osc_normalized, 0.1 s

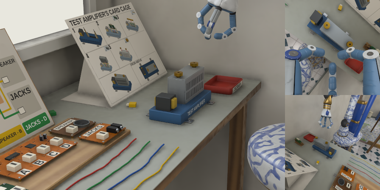R 410 43 219, 26 24 -93, 48 -87 -9, 30, tips 0 -27 135, 18 10 130, -18 11 130. Camera -462 1105 503, 70 -64 -32, -68 -73 -2

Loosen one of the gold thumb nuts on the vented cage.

[0.035, 0.076, -0.044, -0.054, 0.059, -0.013, 0.51, 0.000, 0.028, -0.009, -0.009, -0.003, -0.005, 0.009, 0.000, -0.006]
